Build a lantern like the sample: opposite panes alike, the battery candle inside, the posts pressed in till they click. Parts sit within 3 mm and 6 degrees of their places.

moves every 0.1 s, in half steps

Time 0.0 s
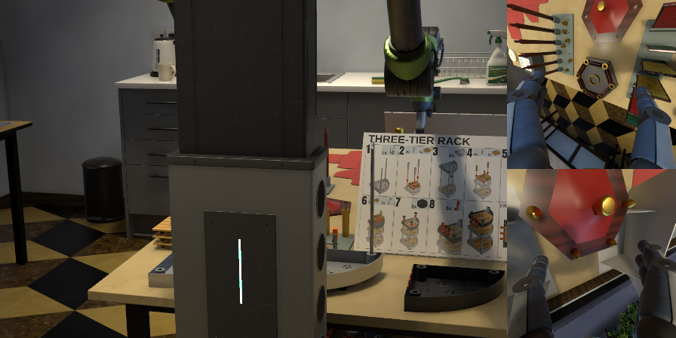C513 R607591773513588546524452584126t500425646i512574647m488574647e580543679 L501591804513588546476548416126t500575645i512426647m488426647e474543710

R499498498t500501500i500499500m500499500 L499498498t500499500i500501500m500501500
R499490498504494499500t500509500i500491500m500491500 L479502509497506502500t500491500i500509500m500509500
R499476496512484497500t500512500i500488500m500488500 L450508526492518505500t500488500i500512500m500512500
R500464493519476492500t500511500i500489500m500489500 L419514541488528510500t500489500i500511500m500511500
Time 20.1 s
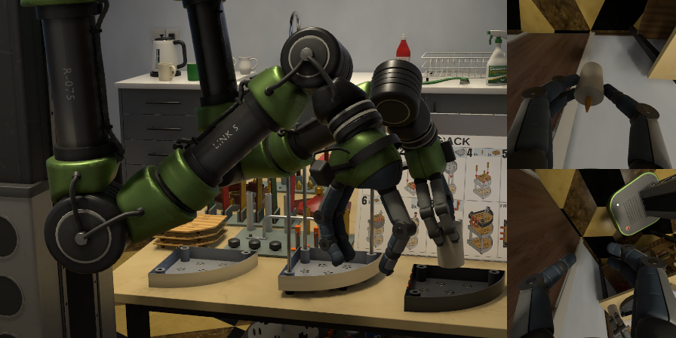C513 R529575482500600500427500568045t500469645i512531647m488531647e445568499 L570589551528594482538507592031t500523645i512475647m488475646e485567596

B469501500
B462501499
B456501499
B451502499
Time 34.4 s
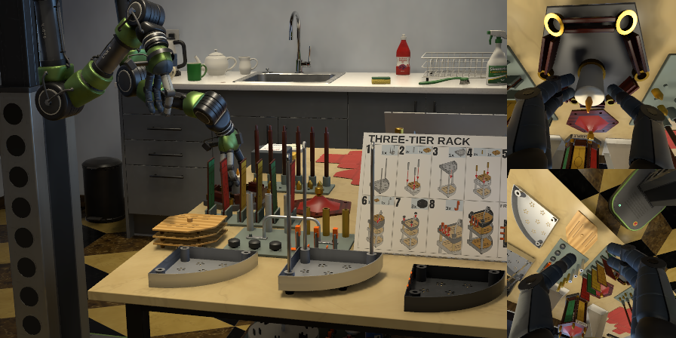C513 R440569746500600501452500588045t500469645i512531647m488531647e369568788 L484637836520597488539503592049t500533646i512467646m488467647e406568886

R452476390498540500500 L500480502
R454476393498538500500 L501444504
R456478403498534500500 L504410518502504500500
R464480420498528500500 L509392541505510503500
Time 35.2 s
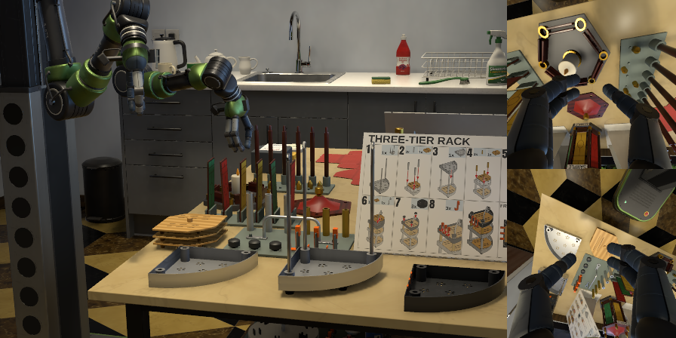C513 R430565723500600500478500598045t500469645i512531647m488531647e377567780 L489613851513599491553501585030t500524646i512477646m488477647e403568891

L535440625514534509500t500495499i500503500m500504499
L537442625516534507500t500498500i500502500m500503500
L537446623516536507500t500497499i500502499m500503499
L537452623516534507500t500490497i500508498m500509498
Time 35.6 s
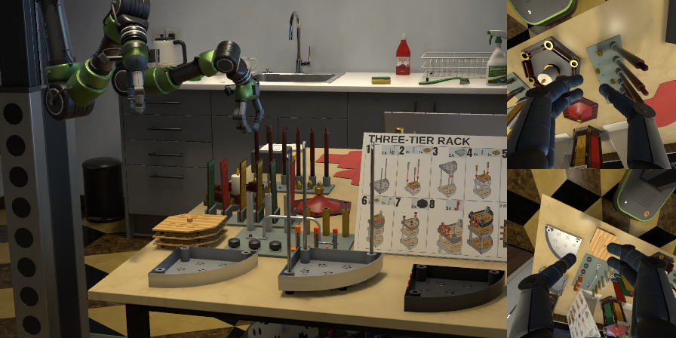C513 R430565723500600500478500598045t500469645i512531647m488531647e377567780 L494605869508600496567498574022t500520645i512480646m488481646e401568893

L533462614515532505500t500499500i500501500m500501500
L526474599513526503500t500494498i500506499m500505499
L516486574511520502500t500504502i500499501m500497501
L507494543i500499501m500498501
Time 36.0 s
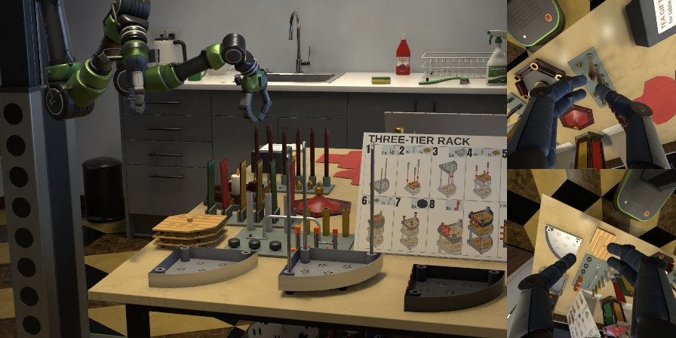C513 R430565723500600500478500598045t500469645i512531647m488531647e377567780 L499600887505600502578495562014t500515644i512484646m488485646e402568893

hold
hold
hold
hold
L498542500
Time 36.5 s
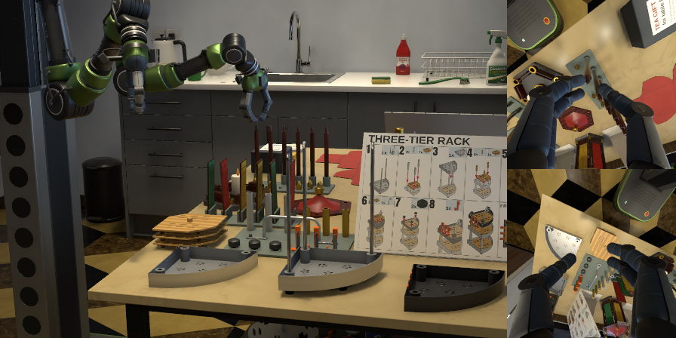C513 R430565723500600500478500598045t500469645i512531647m488531647e377567780 L500599888505600503579494561018t500518646i512483646m488483647e402568894

L498584502502500500500
L497616503
L498620500
L498606500
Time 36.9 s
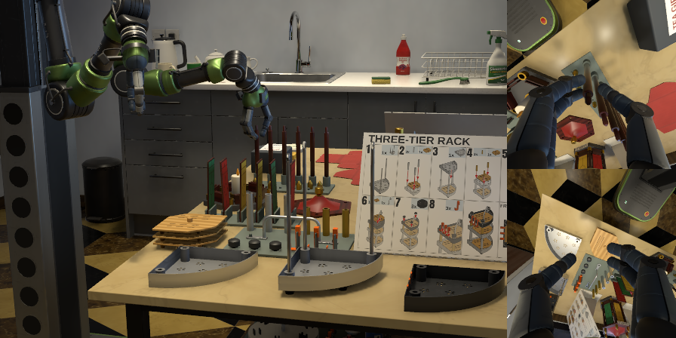C513 R430565723500600500478500598045t500469645i512531647m488531647e377567780 L500615888504600504579494561018t500518646i512483646m488483647e399568894

L498588500
L496562501
L496540501t500496500i500504500m500504500
L498520500t500495500i500505500m500505500
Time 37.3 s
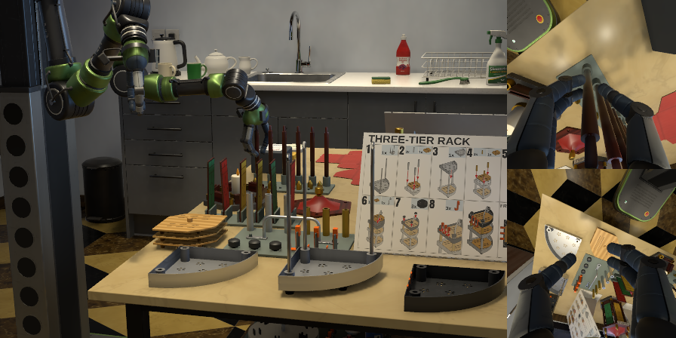C513 R430565723500600500478500598045t500469645i512531647m488531647e377567780 L500627888505600504579494561017t500517646i512483647m488484647e399568894

L498510500t500495500i500505500m500505500
Lt500495500i500505500m500505500
Lt500498499i500501499m500502499
Lt500494497i500504498m500505498
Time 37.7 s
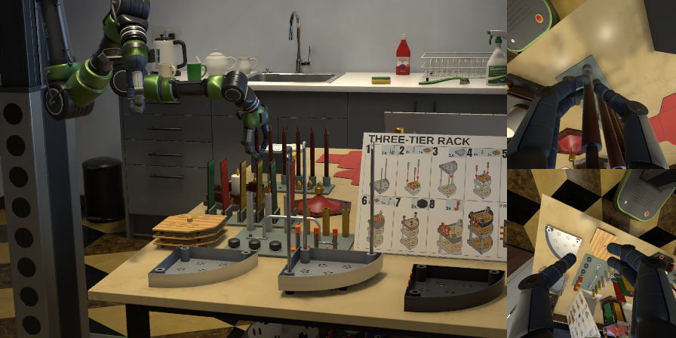C513 R430565723500600500478500598045t500469645i512531647m488531647e377567780 L500628888505600504579494561007t500511645i512488646m488488647e399568894

Lt500491495i500507496m500508496
Lt500491495i500508496m500509496
L498498502t500491496i500508497m500509497
R498498502 L498482502
L498460502m500508497
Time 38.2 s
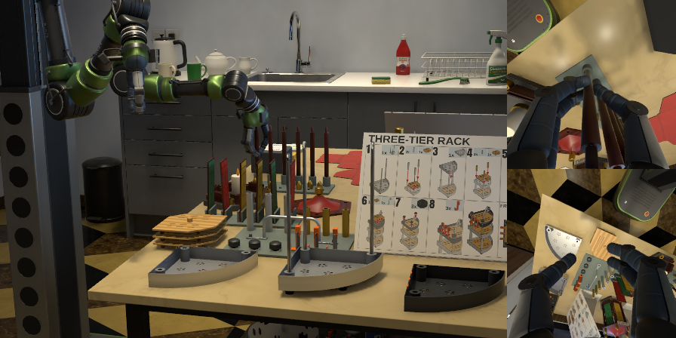C513 R430565723500600500478500598045t500469645i512531647m488531647e377567780 L500627888505600504579494561002t500509644i512490645m488490646e399568894

L498434500
L498420500t500491496
L498436500
hold
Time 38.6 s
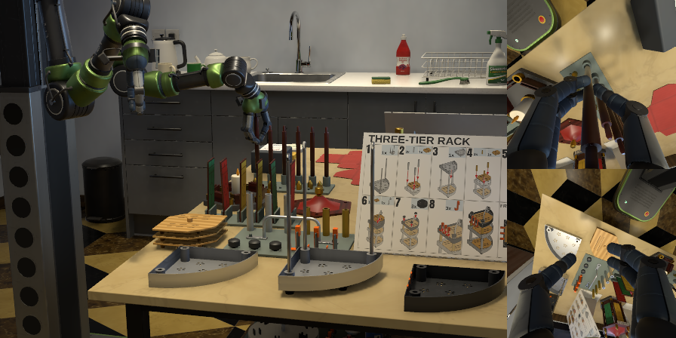C513 R430565723500600500478500598045t500469645i512531647m488531647e377567780 L500616888505600504579493561002t500509644i512490645m488490646e399568894

hold
hold
hold
L479494470
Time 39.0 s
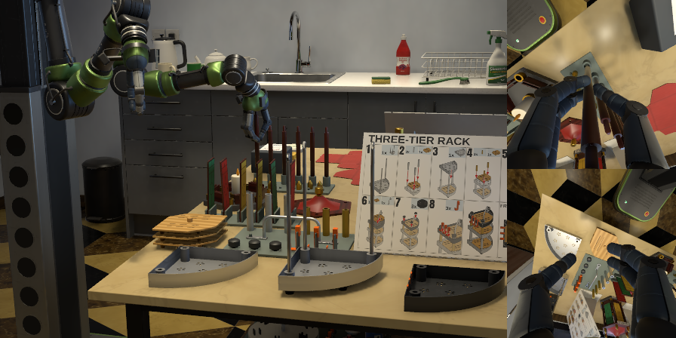C513 R430565723500600500478500598045t500469645i512531647m488531647e377567780 L500615888505600504579494561002t500509644i512490645m488490646e399568894

L458492438
L439490409
L432490394500502500500
L431488388498508500500
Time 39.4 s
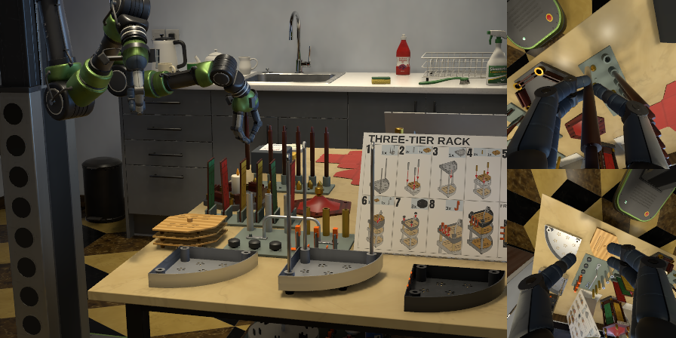C513 R430565723500600500478500598045t500469645i512531647m488531647e377567780 L491614873505600504580493560002t500509644i512490645m488490646e396568895

L430490386498514500500
L432490386498520500500
L432492384498524500500
L432494384498526502500
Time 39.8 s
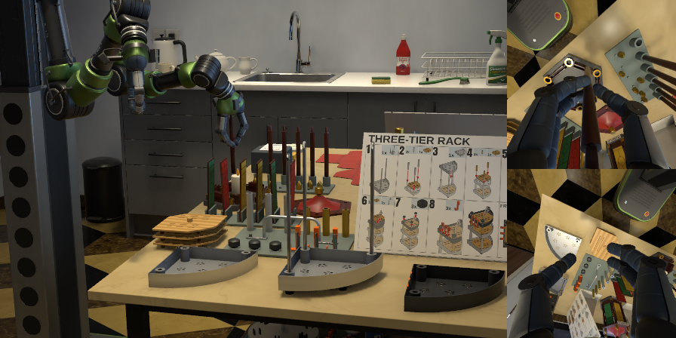C513 R430565723500600500478500598045t500469645i512531647m488531647e377567780 L480612854506600504586493551002t500509644i512490645m488490646e394568897

L430498384498528502500
L431504388498524502500
L430512396498520500500
L441520419
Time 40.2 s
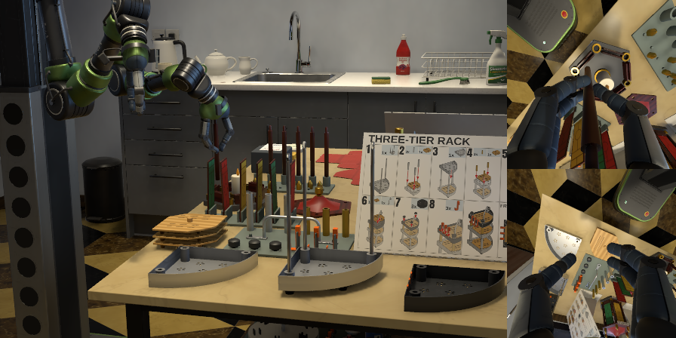C513 R430565723500600500478500598045t500469645i512531647m488531647e377567780 L469613836506600503592493540002t500509644i512490645m488490646e397568896

L455526442
L475528469
L486524485
L495518495
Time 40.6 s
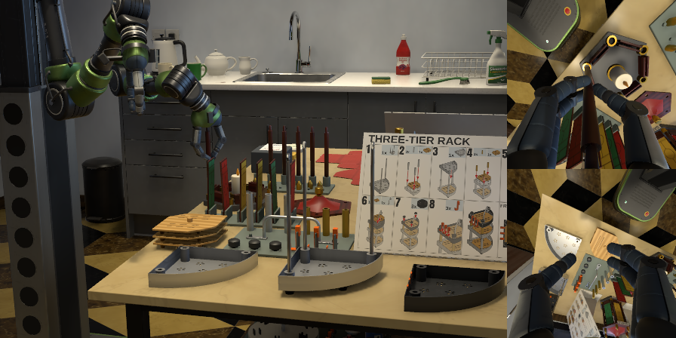C513 R430565723500600500478500598045t500469645i512531647m488531647e377567780 L465618831506600502592494538002t500509644i512490645m488490646e398568895

L498512500
L498508502
L498506502
hold
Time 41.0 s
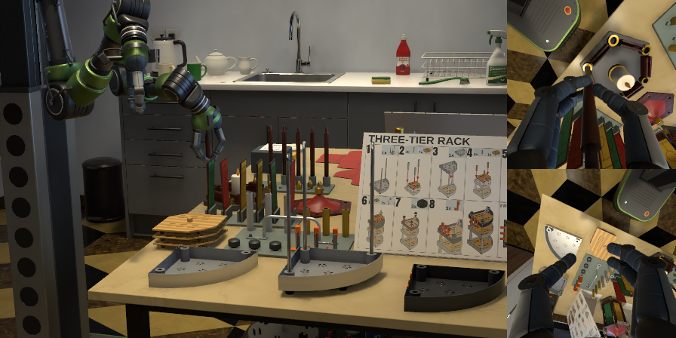C513 R430565723500600500478500598045t500469645i512531647m488531647e377567780 L465619831506600502592494538002t500509644i512490645m488490646e398568895

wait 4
L498500502
hold
hold
L500500502
hold
L502502502500502500500
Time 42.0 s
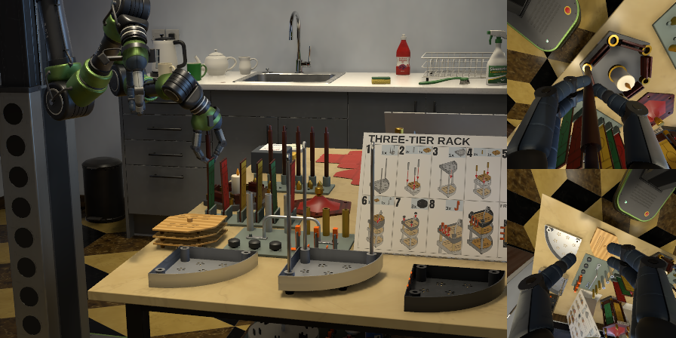C513 R430565723500600500478500598045t500469645i512531647m488531647e377567780 L465620831506600502592494538002t500509644i512490645m488490646e398568895

L500506500
L500510500
L498512500
L498514502
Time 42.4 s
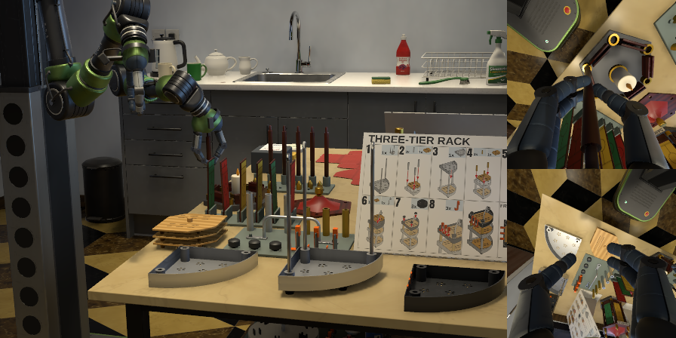C513 R430565723500600500478500598045t500469645i512531647m488531647e377567780 L465622830506600502593494537002t500509644i512490645m488490646e398568895

L498514502
L498514502
L498514502
L498514502
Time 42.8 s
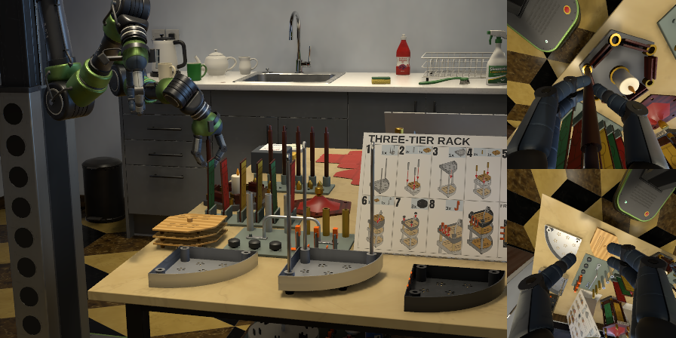C513 R430565723500600500478500598045t500469645i512531647m488531647e377567780 L465624830506600502593494537002t500509644i512490645m488490646e398568895

L498514502
L498512502
L498512502
L498514502
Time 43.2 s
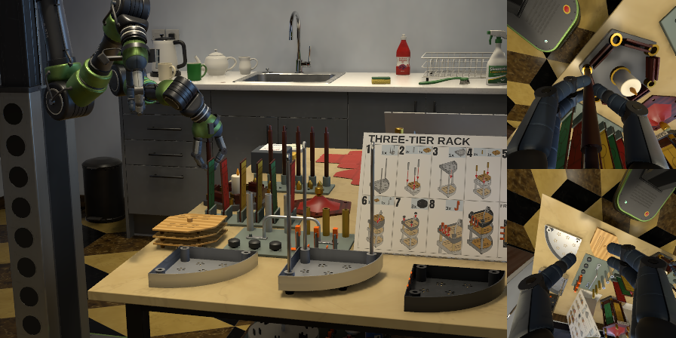C513 R430565723500600500478500598045t500469645i512531647m488531647e377567780 L465625830506600502593494537002t500509644i512490645m488490646e398568895

L498520502
L498524502
L498526502
L500500502
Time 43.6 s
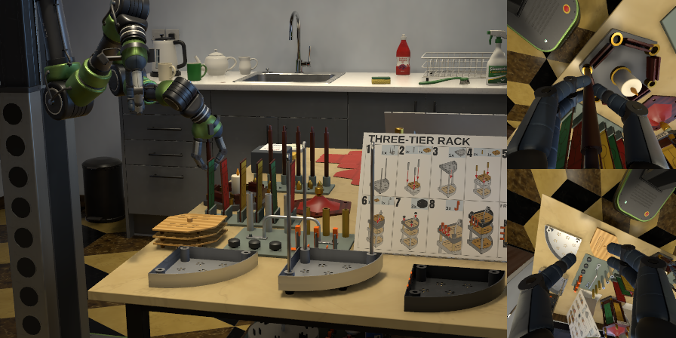C513 R430564723500600500478501598045t500469645i512531647m488531647e377567780 L465626830506600502593494537001t500509643i512490645m488491645e398568894

L498500502
hold
L498500502
hold
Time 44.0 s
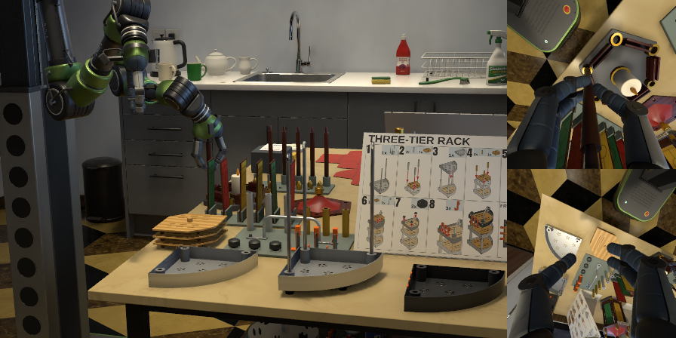C513 R430565723500600500478500598045t500469645i512531647m488531647e377567780 L465626830506600502593494537002t500509643i512490645m488490646e398568895

hold
L498498502
L498494502
hold
L498494502
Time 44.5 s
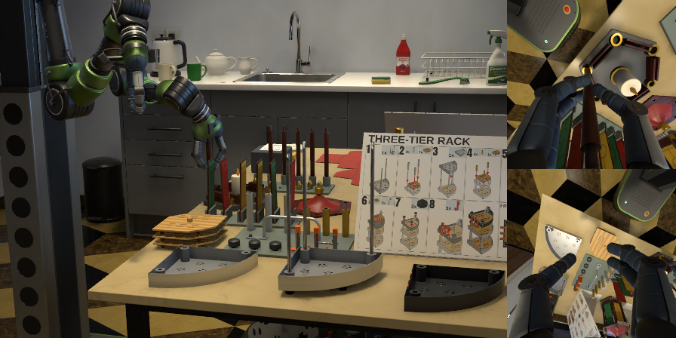C513 R430565723500600500478500598045t500469645i512531647m488531647e377567780 L465625830506600502593494537002t500509644i512490645m488490646e398568895

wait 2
L498494502t500493497m500506497
Lt500500499i500501499m500501499
L498494502t500507501i500495500m500495500
Lt500509502i500493501m500493501
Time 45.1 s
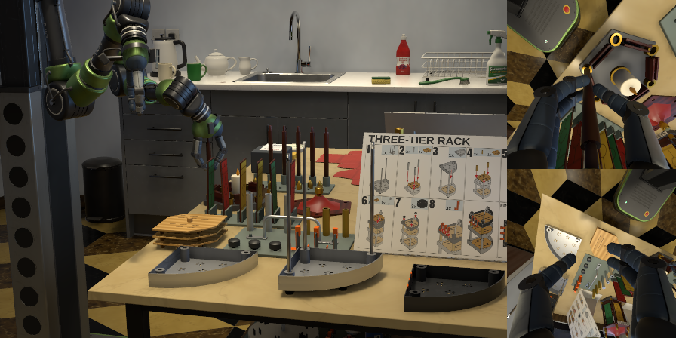C513 R430565723500600500478500598045t500469645i512531647m488531647e377567780 L465625830506600502593494537006t500511644i512488646m488488646e398568895

Lt500509502i500493501m500493501
L498492502t500505501
L498460502t500502500i500498500m500498500
L498422502
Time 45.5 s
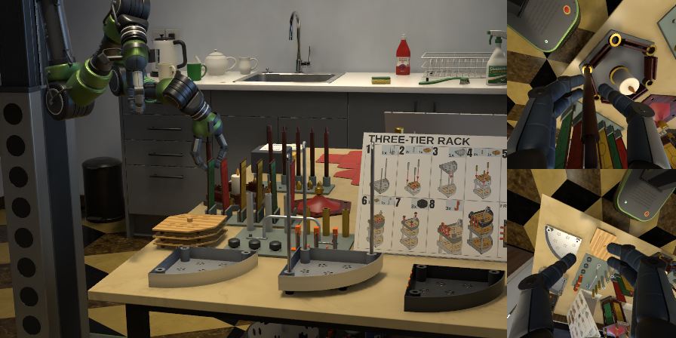C513 R430565723500600500478500598045t500469645i512531647m488531647e377567780 L465623831506600502593494537020t500519645i512482646m488482647e398568895

L498390500i500501500m500501500
L500374502
L505370503
L515378511
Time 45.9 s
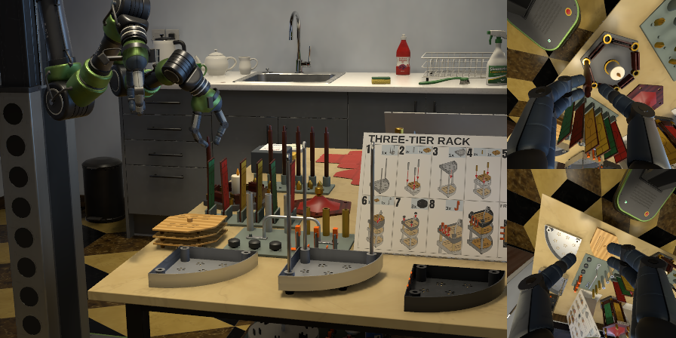C513 R430565723500600500478500598045t500469645i512531647m488531647e377567780 L465604831506600502593494537019t500519645i512483646m488483647e399568893

L541412536500500502500
L565450564
L580480587
L587494598
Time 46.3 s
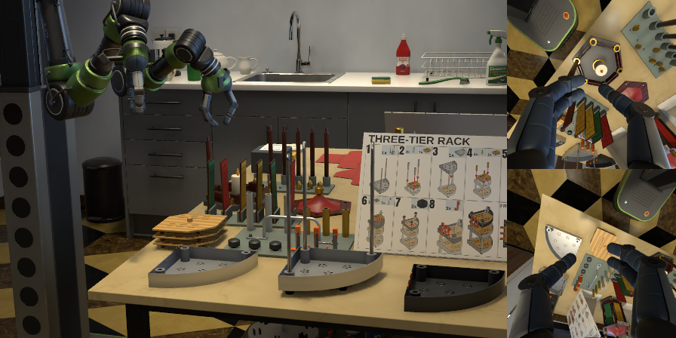C513 R430565723500600500478500598045t500469645i512531647m488531647e377567780 L474593838505600502593495537019t500519645i512483646m488483647e401568891

L586502604
L585506606
L581512607
L580514605
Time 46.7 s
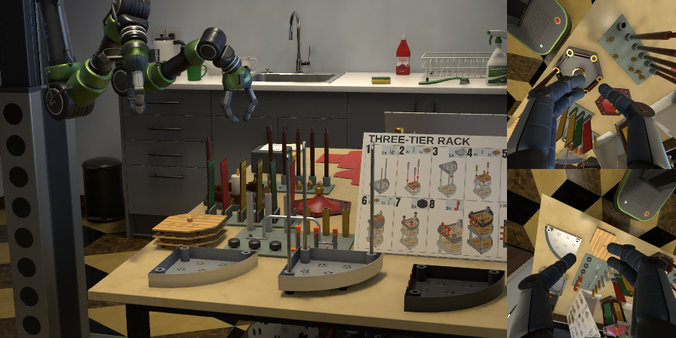C513 R430565723500600500478500598045t500469645i512531647m488531647e377567780 L488594855504600502593495537019t500519645i512483646m488483647e401568892

L580516605
L578518606
L576518604
L571518599
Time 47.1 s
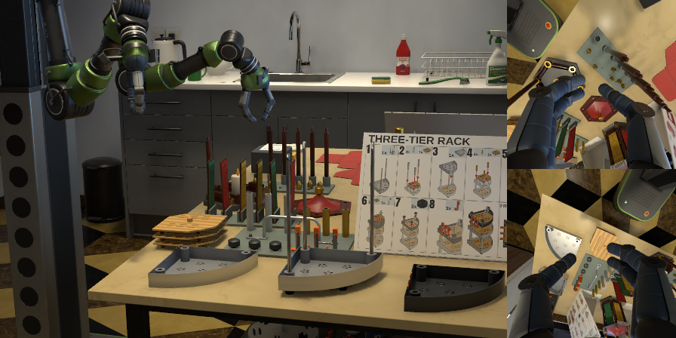C513 R430565723500600500478500598045t500469645i512531647m488531647e377567780 L501597872504600502593495537019t500519645i512483646m488483647e405568892

L559516585
L547512567
L527508541
hold
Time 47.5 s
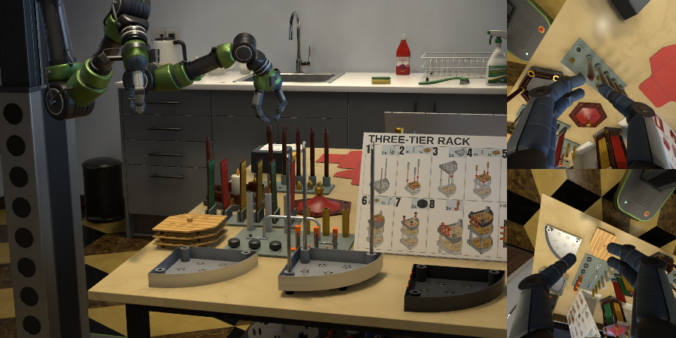C513 R430565723500600500478500598045t500469645i512531647m488531647e377567780 L510599883505600502593495537019t500519645i512483646m488483647e409568892

L502500508
hold
hold
hold
L498542500
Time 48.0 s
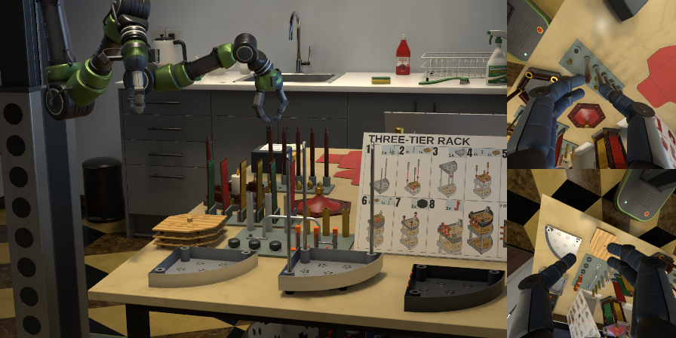C513 R430565723500600500478500598045t500469645i512531647m488531647e377567780 L511599885505600502593495537019t500519645i512483646m488483647e410568892

L498582500
L498614500
L498620500500498498500
L496608501
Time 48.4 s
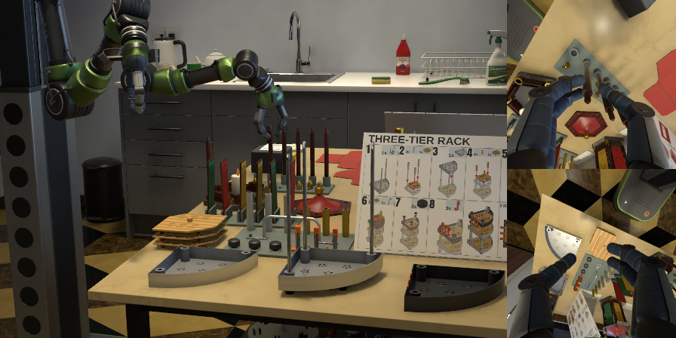C513 R430565723500600500478500598045t500469645i512531647m488531647e377567780 L511615885505600502592495538019t500519645i512483646m488483647e407568893

L496590501
L496562501
L498538500t500497500i500504500m500505500
L498520500t500496500
